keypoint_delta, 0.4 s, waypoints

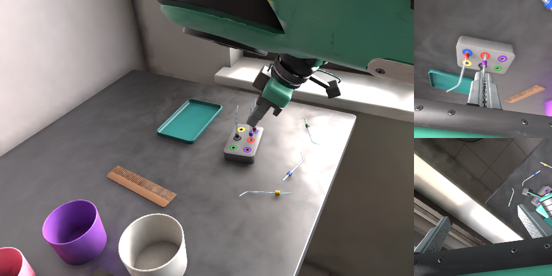R 363 98 528, 0 100 0, -94 0 -35, 110. L 62 395 553, -47 87 17, -34 0 -94, 3. Camera 479, -6 62 78, 100 10 0

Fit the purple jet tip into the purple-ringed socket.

R500500500500500500500500500 L494483483502499505499500496
